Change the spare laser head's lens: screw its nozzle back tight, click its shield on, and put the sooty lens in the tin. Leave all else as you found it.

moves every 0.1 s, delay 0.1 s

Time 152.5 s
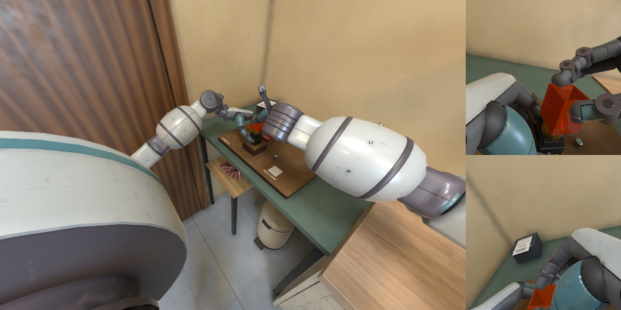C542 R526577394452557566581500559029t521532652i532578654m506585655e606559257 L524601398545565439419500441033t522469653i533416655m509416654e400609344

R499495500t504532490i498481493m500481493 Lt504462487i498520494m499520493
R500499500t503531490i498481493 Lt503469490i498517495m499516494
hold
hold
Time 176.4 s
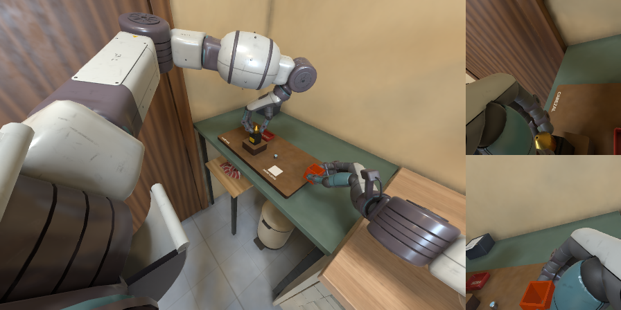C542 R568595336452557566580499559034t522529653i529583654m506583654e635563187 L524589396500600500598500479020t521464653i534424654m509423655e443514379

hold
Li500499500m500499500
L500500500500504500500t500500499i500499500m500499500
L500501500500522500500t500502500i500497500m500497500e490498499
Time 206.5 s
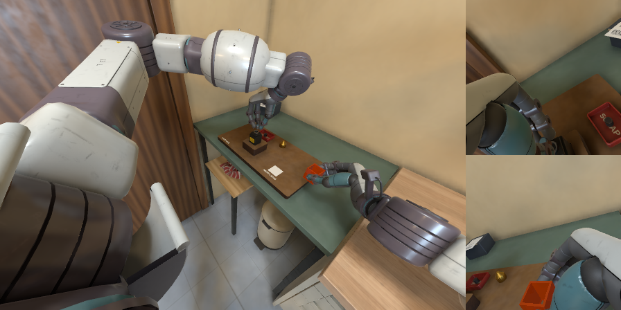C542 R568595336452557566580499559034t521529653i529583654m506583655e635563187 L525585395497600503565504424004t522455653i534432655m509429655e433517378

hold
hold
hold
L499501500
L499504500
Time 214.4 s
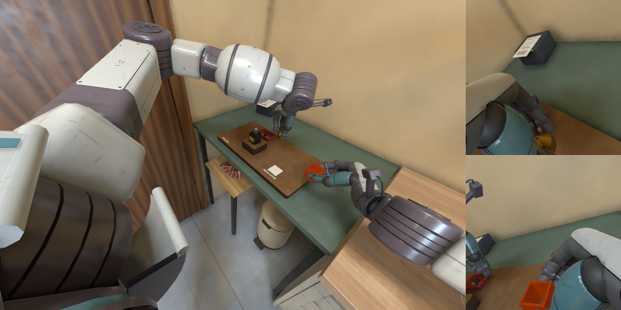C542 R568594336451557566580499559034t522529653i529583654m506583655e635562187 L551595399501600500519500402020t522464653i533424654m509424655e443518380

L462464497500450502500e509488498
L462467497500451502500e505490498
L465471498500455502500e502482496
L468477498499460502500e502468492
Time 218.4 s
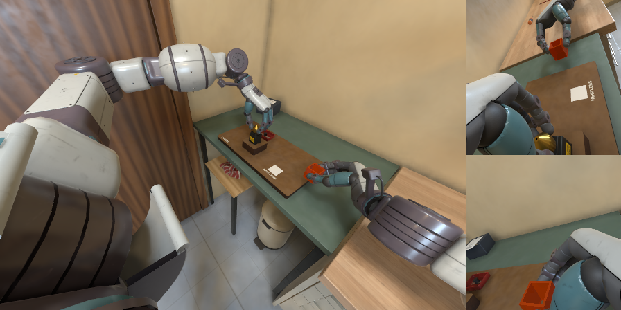C541 R568594336452557566580499559034t522529653i529583654m506583655e635562187 L523588396501600501417501556019t520464653i534425654m508424654e400535369

L502500501500555502500
L501500501500557502500e560480518
L501501500500557502500
L501501500501557501500e554486511
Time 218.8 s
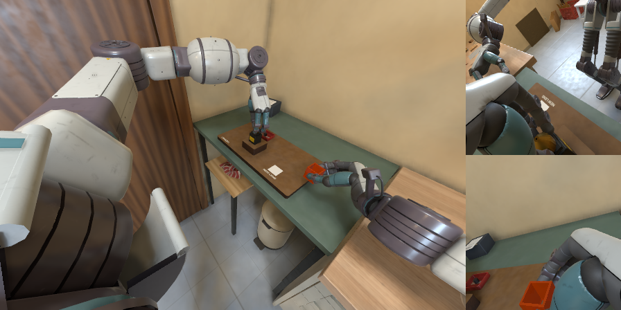C542 R568594336452557566580499559034t522528653i529583654m506582655e635562187 L523588396502600499480501598019t520464653i534425654m508424654e421527377

L500501500501553501500t502478494i498509497e547483507
L500500500501535502500
hold
hold
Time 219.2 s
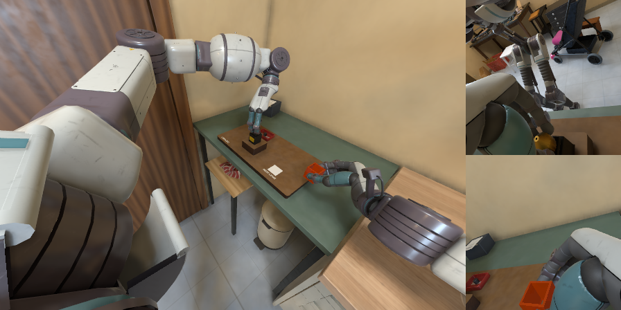C541 R568594336452557566580499559034t522528653i529583654m506582655e635562187 L523588396501600499539501592019t521464653i534425654m508424654e437522380

hold
L500501501501501501500
hold
hold
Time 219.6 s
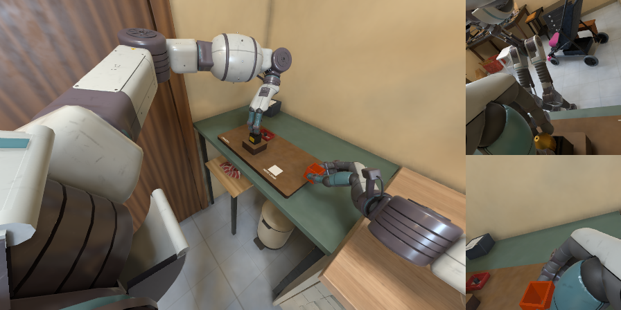C542 R568594336452557566580499559034t522528653i529583654m506582655e635562187 L524588396500600499540500591019t521463653i534424654m508424654e439521380

hold
L500501500t501484496i498508498m500508497
Lt500494499i499503499m500503499
L501500500t500501500i500499500m500499500
L501500500500499500500
Li500499500m500499500
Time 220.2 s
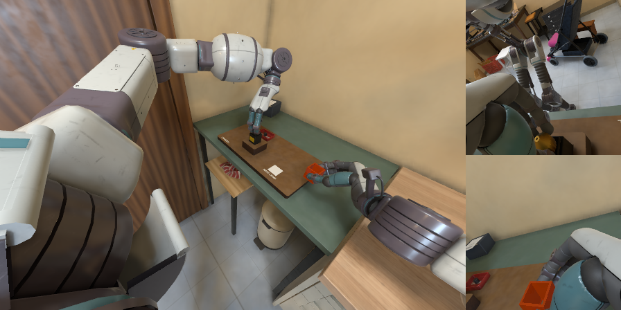C542 R568594336452557566580499559034t522528653i529583654m506582655e635562187 L524588396500600500540500591021t521465653i534424654m508423654e439521380

L500501500500496500500t500500499i500499500m500499500
L500501500500479500500t500502500i500497500m500497500e485503498
L500500500500458500500t500506500i500493500m500493500
L499499500500446500500i500492500e454510492
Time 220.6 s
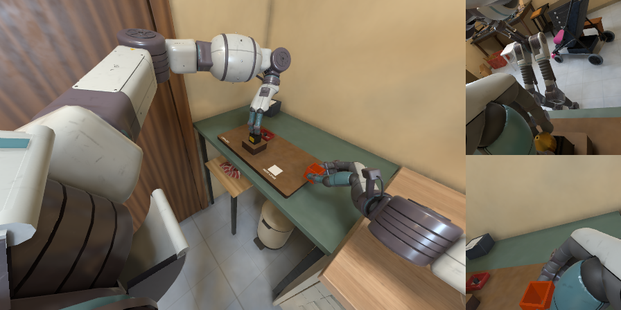C542 R568594336451557566580499559034t522528653i529583654m506582655e635562187 L524588396499600500529500596025t521466653i534421654m508421655e437522380

L499498500500444499500t500503500i500495500m501496500
L499498500500444499500t500499500
L500500500500444499500i500501500
L500500500500445498500
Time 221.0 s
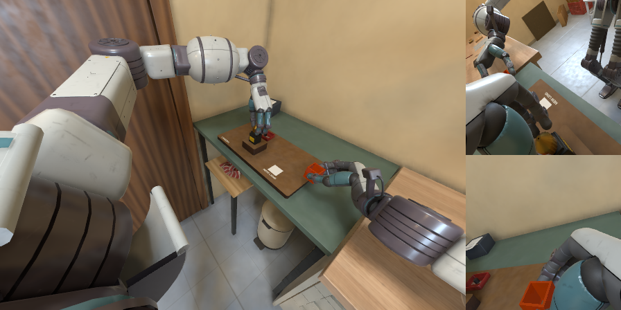C542 R568594336451557566580499559034t522528653i529583654m506582655e635562187 L524588396498600500446499584035t521470653i534414654m509415655e412529374

L500499499500447498500
L499498499500451498500
L500498499501455498500
L500500500501458499500
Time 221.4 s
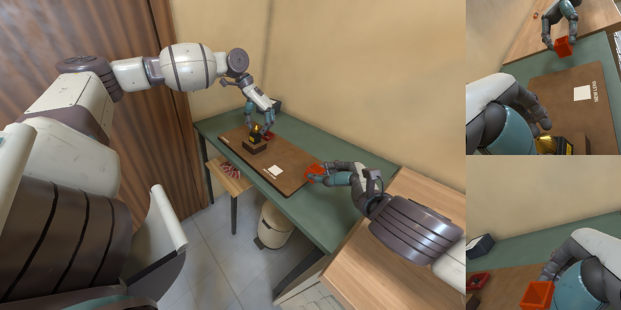C542 R568594336451557566580499559034t522528653i529583654m506582655e635562187 L524588396499600499404499527034t521469653i534415654m509415655e395537367

L501500500501460499500
L501500500500461499500
L500499499501462499500
L500500499501462499500
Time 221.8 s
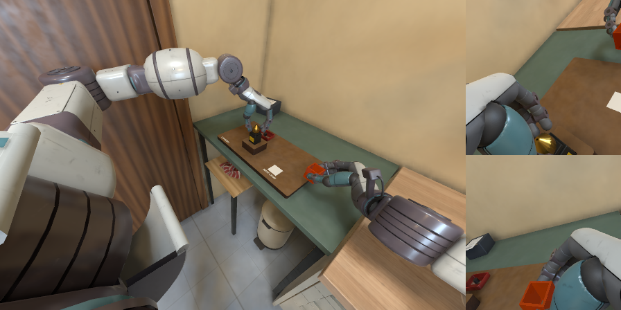C542 R568594336451557566580499559034t522528653i529583654m506582655e635562187 L524588396499600499403499478034t521469653i534415654m509415655e390540364

L500500499501461500500
L501500500501459500500
L501501500501457501500
Re500499500 L501501500501455501500e529483516
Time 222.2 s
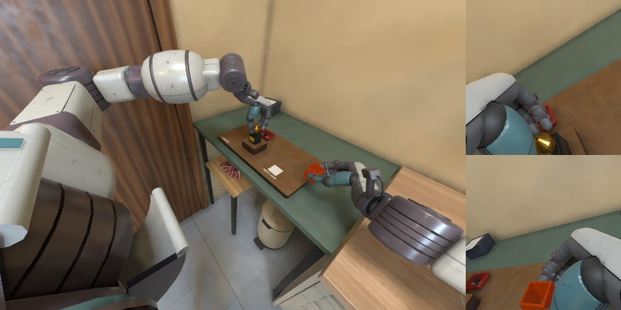C542 R568594336452557566580499559034t522528653i529583654m506582655e635562187 L524588396500600499435499424034t521469653i534415654m509415655e393539365

L500500501501452501500
L500498502501449501500
L500500500501447502500e555470522
L501501500501445502500
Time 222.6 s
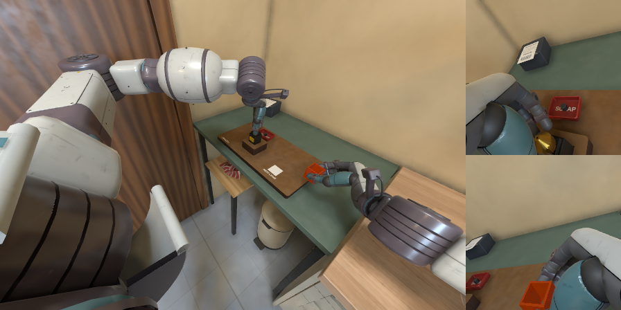C542 R568594336452557566580499559034t522528653i529583654m506582655e635562187 L524588396501600499488499401034t521469653i534415654m509415655e404533371

L501499501501444502500e563471517
L501500501500443503500
L501499501500443503500e556477509
L500501500500444503500e551472504
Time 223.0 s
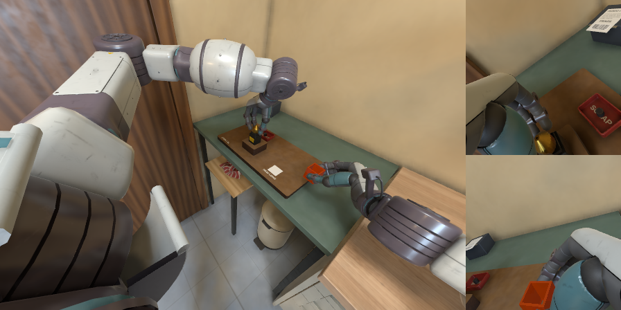C542 R568594336452557566580499559034t522528653i529583654m506582655e635562187 L524589396502600500562498421034t521469653i534415654m509415655e427523378

L500498500500447502500e541470500
L501496500500465502500
hold
hold
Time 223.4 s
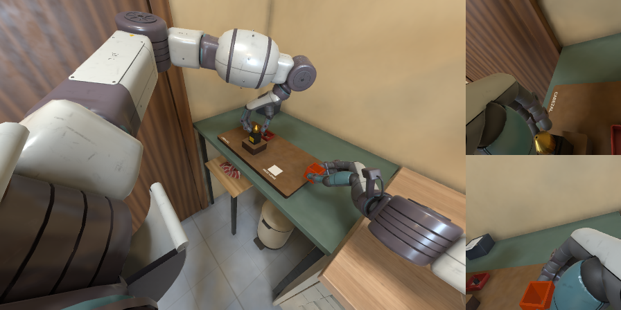C542 R568594336452557566580499559034t522528653i529583654m506582655e635562187 L524588396501600500598499478034t521469653i534415654m509415655e442513379

L499499501500500500500
Lt500499500i500501500m500502500
Lt500496500i500505500m500505500
L500499500500501500500t500496500m500505500
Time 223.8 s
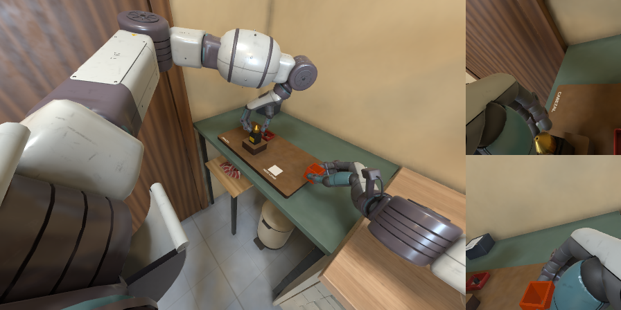C542 R568594336452557566580499559034t522528653i529583654m506582655e635562187 L524588396500600500598500480033t521469653i534415654m509415655e443513379

L500499501500502500500t500496500i500505500m500505500
L500500501500502500500t500496500i500505500m500505500
L500500500500503500500t500501500i500505500m500502500
L500500500500504500500i500505500m500500499
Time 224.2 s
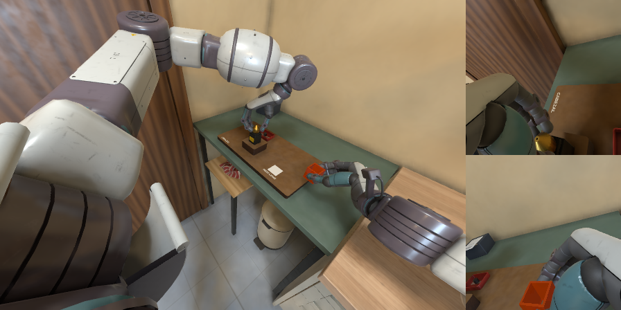C542 R568594336452557566580499559034t522528653i529583654m506582655e635562187 L524588396500600500598500478024t521466653i534421655m509421655e443513379

L500500500500508500500t500498500i499500500m500502499
L500501500500514500500t501486497i499504498m500506498e494496498
L500500500500524500500t502478494i498508497m500510497
L500500499500534500500t502479494i499509497m499510497
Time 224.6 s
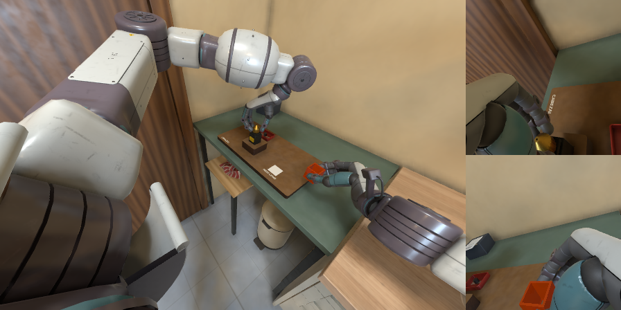C542 R568594336451557566580499559034t522528653i529583654m506582655e635562187 L524588396500600500594500467022t522465653i534423655m509422654e441513378

L500500500500544499500t501477493i498510497m499511496
L499500500500551499500t501475492i498512496m499512495
L499500499500555499500t501472490i498513495m500513494e444533493
L500500499500556499500
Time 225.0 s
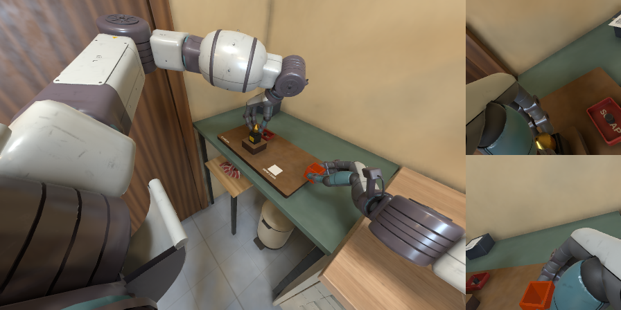C542 R568593336451557566580499559034t522528653i529583654m506582655e635562187 L524587396499600499560500420019t522463653i533424654m508423654e429516377

L499500500500555498500
L500499500500553498500i498512496
L500499500500551498500
L500499500499549498500
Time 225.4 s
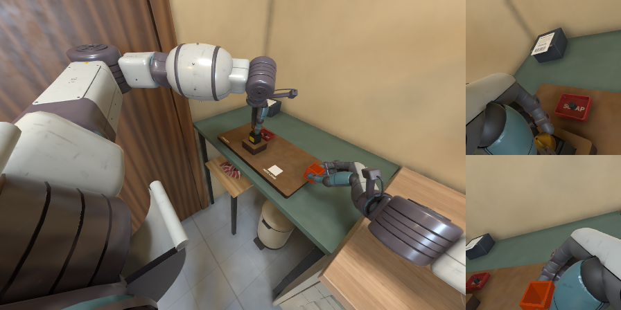C542 R568594336452557566580499559034t522528653i529583654m506582655e635562187 L524588396498600500478500402019t522463653i534424654m509423654e402533370

L499499500499546497500
L500499501499543497500
L500499501499541498500
L500499501499540499500
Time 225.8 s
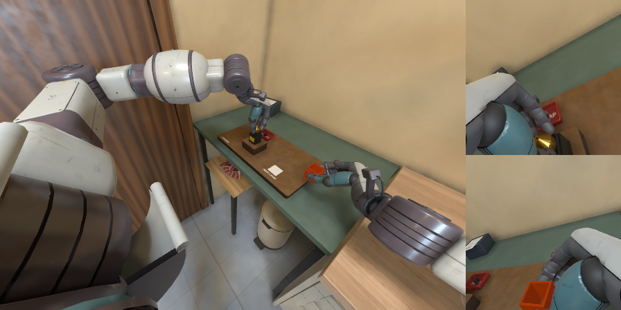C542 R568594336452557566580499559034t522528653i529583654m506582655e635562187 L524588396499600501428500430019t523463653i534424654m509423654e392539364

L501498501499539499500
L500498501498538499500
L500498501498537499500
L501498501498538499500
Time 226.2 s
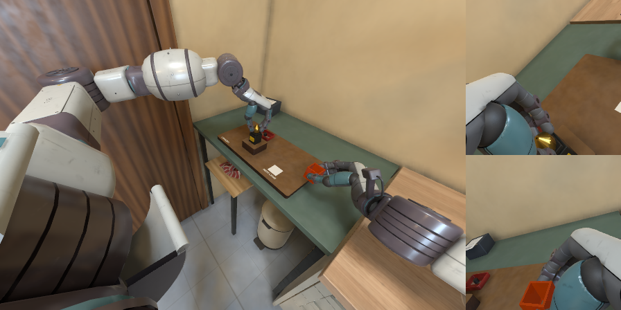C542 R568594336452557566580499559034t522528653i529583654m506582655e635562187 L524588396499600501401499485019t523463653i534424654m509423654e391540364

L501499500499540499500t500473491
L501499500499542500500e528485514
L501499500499545500500
Rt501529492i500482495m500489496 L501499501498549501500e545479520
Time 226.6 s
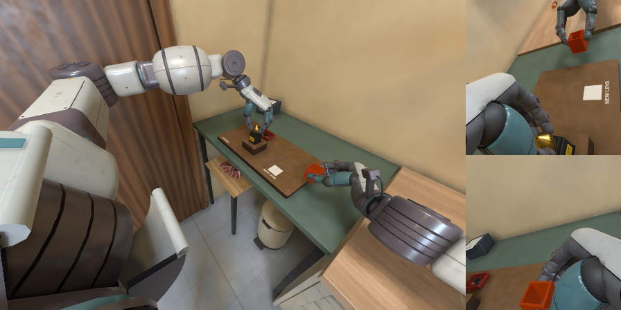C542 R568594336452557566580499559034t522528653i529583654m506582655e635562187 L524589396500600501406500535019t522463653i534424654m509423654e397537368

L501499500498552501500
L502498501499555501500e556479519
L502500500500556501500
L502499500500556502500e557485514
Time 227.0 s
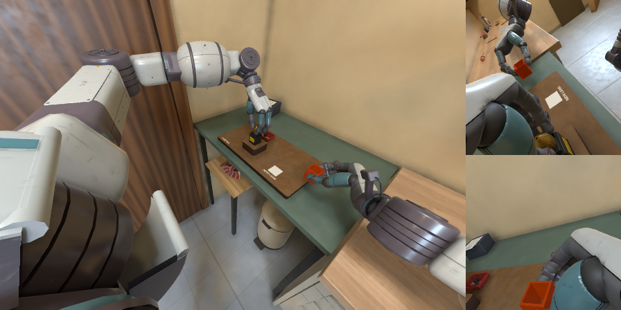C542 R568595336452557566580499559034t521529653i529583654m505582655e635562187 L524589396501600501453500588019t522463653i534424654m509423654e416530375

L501499500500556502500e556482511
L501499500500553502500
L501499500500534502500e529488503
L501499499500514502500
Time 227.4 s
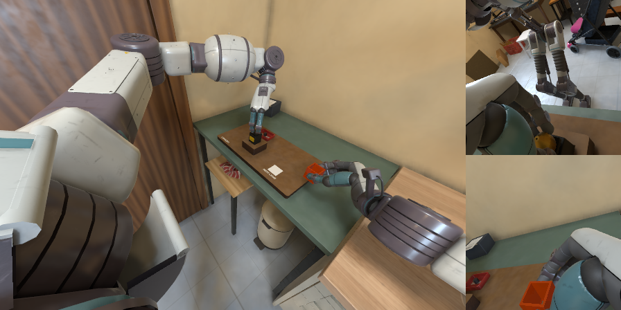C542 R568594336452557566580499559034t521529653i529583654m505582655e635562187 L524588396502600500529499596019t522463653i534424654m509423654e435523380

Lt499473491m499513495
hold
hold
hold
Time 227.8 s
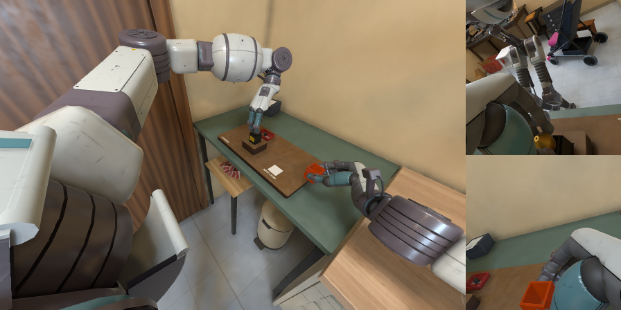C542 R568594336452557566580499559034t521529653i529583654m505582655e635562187 L524588396500600500540500591019t522463653i534424654m509422654e439522380

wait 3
L500499500t500486496i499506498m500507497
Lt501500500i500501500m500501500
Lt500501500i500499500m500499500
L500499500500499500500
Lt499500500i500499500m500499500
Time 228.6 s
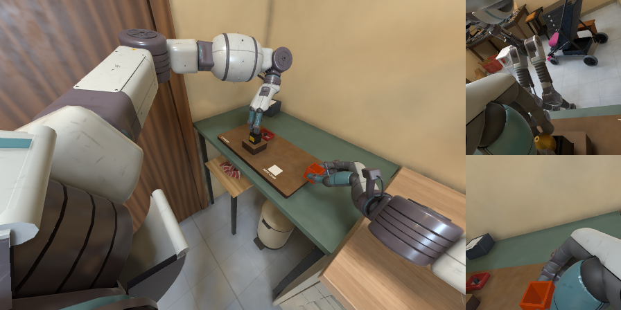C542 R568594336452557566580499559034t521529653i529583654m505582655e635562187 L524588396500600500540500592022t522465653i535423654m509421655e439522380

L500500500500497500500i500499500m500499500
L500500500500479500500t500504500i500495500m500495500
L499500500500458500500t500506500i499492500m500494500e468509496
L498499500500446500500t500504500i499492500
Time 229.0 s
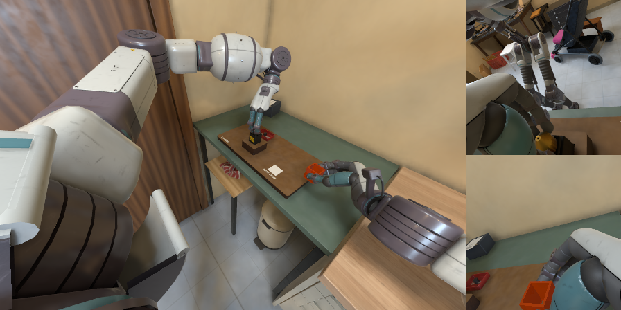C542 R568594336451557566580499559034t521529653i529583654m505582655e635562187 L524588396500600500530500596026t521466653i535420655m509419655e437523380

L498498500500444499500t500501500e448512489
L499499500500443499500i500499500
L500499499500443499500i500502500
L500499499500445498500i500502500
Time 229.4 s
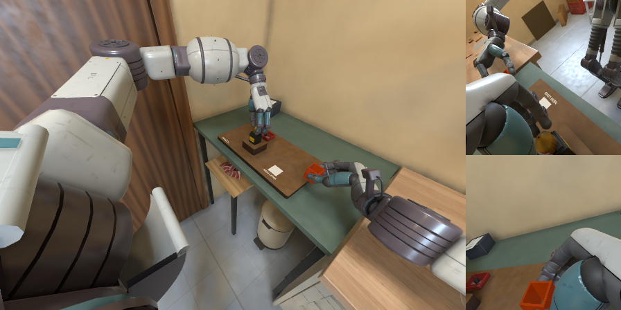C542 R568594336452557566580499559034t521529653i529583654m505582655e635562187 L524588396498600501454499589036t521470653i534413655m509414655e418528376

L500499500500448498500
L500499500500451498500
L501499499500455498500
L501499499501458498500
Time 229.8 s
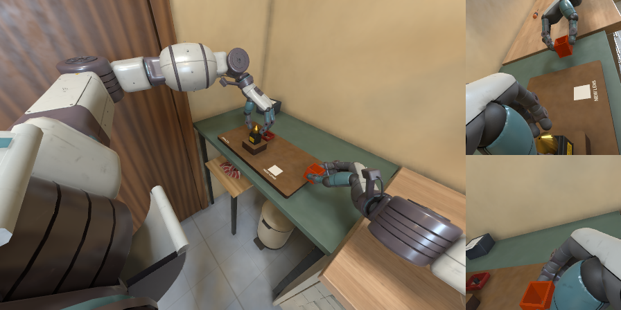C542 R568594336451557566580499559034t521529653i529583654m505582655e635562187 L524588397498600500406498535034t521470653i534415654m509414655e399536368

L500500499501460499500
L500500499501461499500
L500500499501462499500
L501499500501462499500
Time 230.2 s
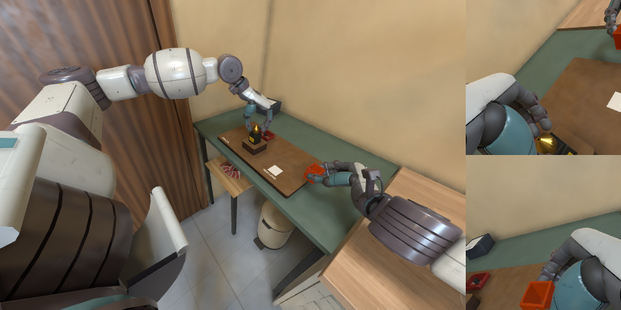C542 R568594336451557566580499559034t521529653i529583654m505582655e635562187 L524588396499600499403499478034t521470653i534415654m509414655e390540364

L501500500500461500500
L501500500501459500500
L500500500501457500500
L500500500501455500500
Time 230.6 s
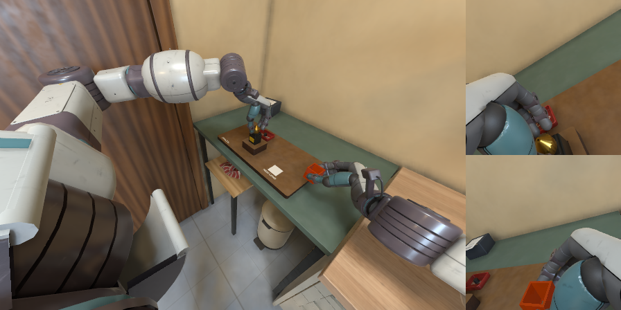C542 R568594336452557566580499559034t521529653i529583654m505582655e635562187 L524588396500600499429499430034t521470653i534415654m509414655e391540364

Re500501500 L501500500501452501500e538479520
L501501500501449502500
L501499501501445502500
L501500500501444502500e562470521
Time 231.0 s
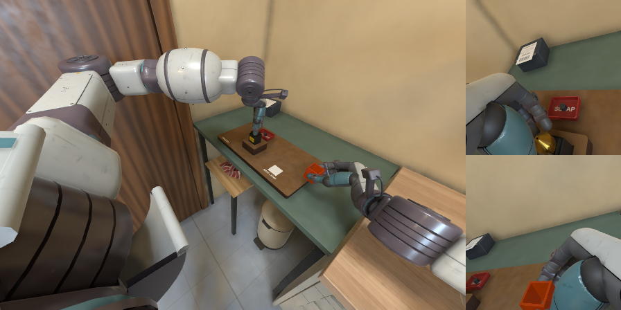C542 R568594336452557566580499559034t521529653i529583654m505582655e635562187 L524588396501600499487499401034t521470653i534415654m509414655e404533371

L501500501500444502500
L500498501500443502500e559476513
L500500500500443503500e556475509
L501499500500444503500e551468504
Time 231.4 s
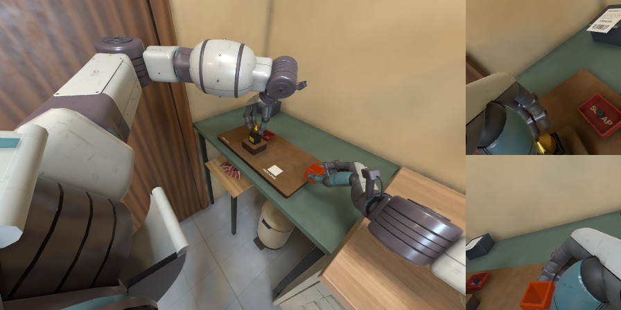C542 R568594336452557566580499559034t521529653i529583654m505582655e635562187 L524588396502600499562498421034t521470653i534415654m509414655e427524378

L501498500500447503500e542468500
L500498500500465502500
hold
hold
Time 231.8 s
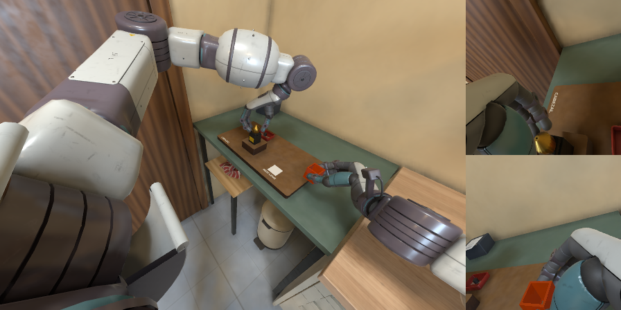C542 R568594336451557566580500559034t521529653i529583654m505582655e635562187 L524588396501600500598499478034t521470653i534415654m509414655e442513379

hold
hold
hold
hold
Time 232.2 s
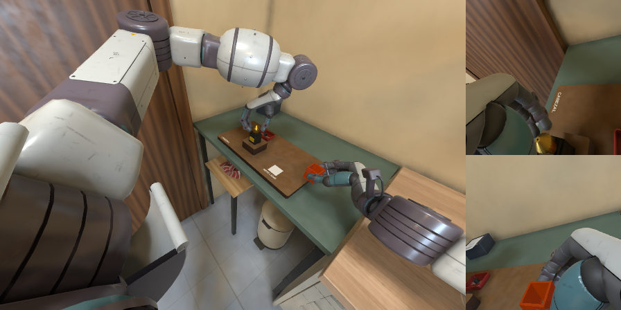C542 R568594336452557566580499559034t521529653i529583654m505582655e635562187 L524588396500600500598500480034t521470653i534415654m509414655e443513379

L500501501
hold
L500501500
hold
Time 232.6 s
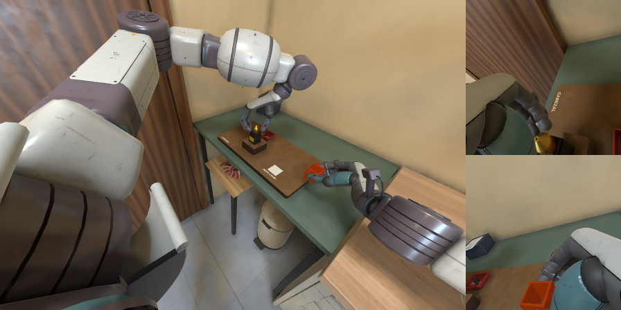C542 R568594336452557566580499559034t521529653i529583654m505582655e635562187 L524588396500600500598500480034t521470653i534415654m509414655e443513379

hold
Lt500496500i500503500m500505499
L500500499500501500500t500495500i500505500m500506499
Lt500495500m500506500
L500500500500502500500t500495500i500505500m500505500
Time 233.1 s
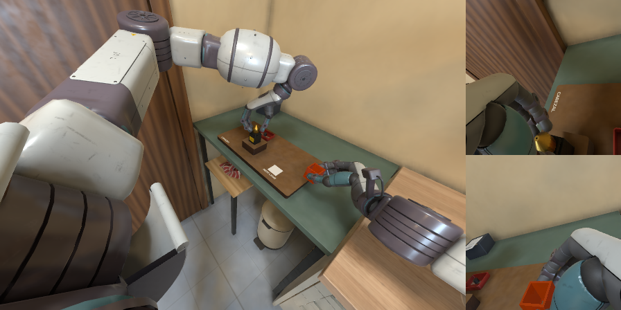C542 R568594336452557566580499559034t521529653i529583654m505582655e635562187 L524588396500600500598500479026t522466653i534419655m509419654e443513379

L500500500500503500500t499500500i500505500m500505500
L500500500500505500500t500501500i500505500m500499500e499496499
L500500500500508500500t500497499i500501500m500501499
L500500500500513500500t501485497i499504499m500505498
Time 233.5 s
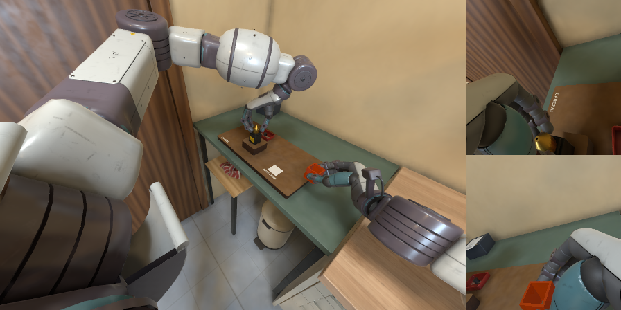C542 R568594336452557566580499559034t521529653i529583654m505582655e635562187 L524588396500600500596500474024t522466654i534423655m509421655e443513379

L500500500500523500500t502477494i498507497m500511496
L500500500500534500500t501478494i498509497e478501497
L500500500500545499500t501477492i498511496m499512495
L499500499500551499500t501475491i499512496m499513495e453523496
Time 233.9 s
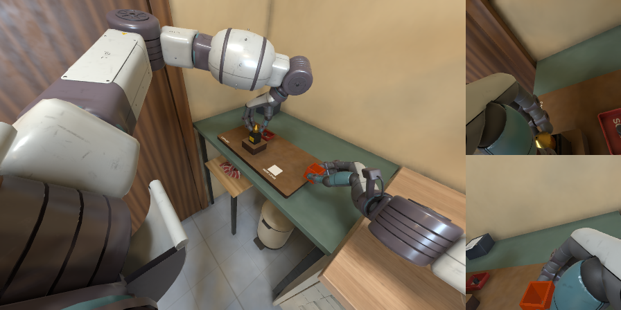C542 R568594336451557566580500559034t521529653i529583654m505582655e635562187 L524588396499600499580500440020t523462653i533423654m509422654e437512378

L499500499500555499500t501472490i498513495m499514494e444538494
L499500500500556499500
L500500500500555498500
L500499500500553498500
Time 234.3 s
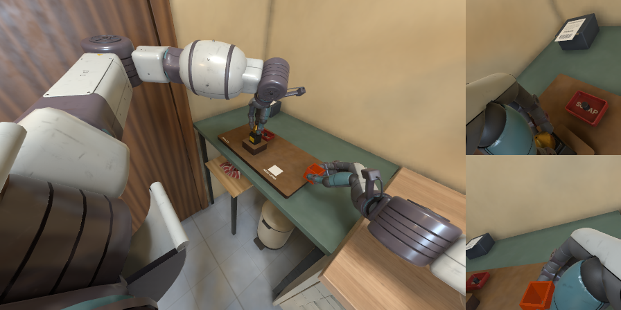C542 R568594336451557566580500559034t521529653i529583654m505582655e635562187 L524588396498600499515500401019t523462653i533423654m508422654e418524375

L499499500500551498500
L499499500500549498500
L500499500499546498500
L500499501499544497500
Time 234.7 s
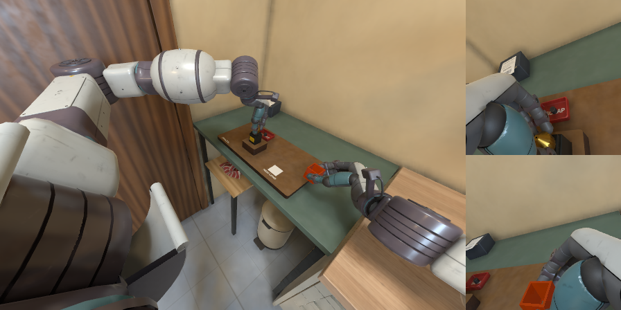C542 R568594336452557566580499559034t521529653i529583654m505582655e635562187 L524589396498600500447499416019t523462653i533423654m508422654e397536368

L501498501499541497500
L500498501499540498500
L501498501499539499500
L501498501499538499500
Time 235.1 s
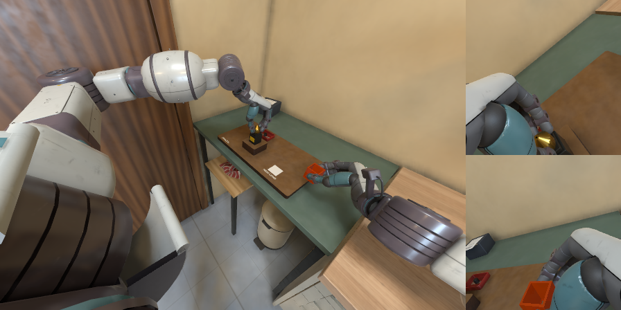C542 R568594336452557566580499559034t521529653i529583654m505582655e635562187 L524589396499600501409499460019t523462653i533423654m508422654e390541363

L501499501499538499500
L501499501498538499500t500473490
L501498501498540499500
Re500501500 L501498500499542500500e527485515
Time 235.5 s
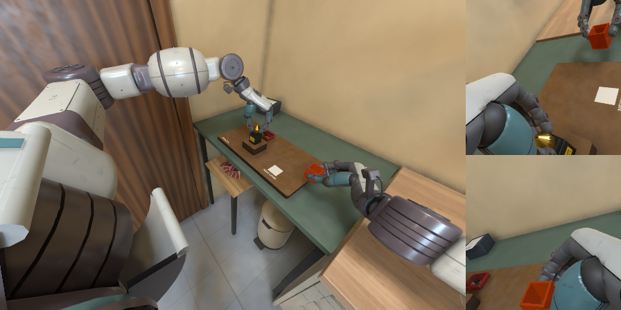C542 R568594336452557566580499559034t521529653i529583654m505582655e635562187 L524589396499600501401499513019t523462653i533423654m508422654e393539365

L502498500499545500500
L502498500499549500500
L502499500498553500500e552481521
L501499500499555501500
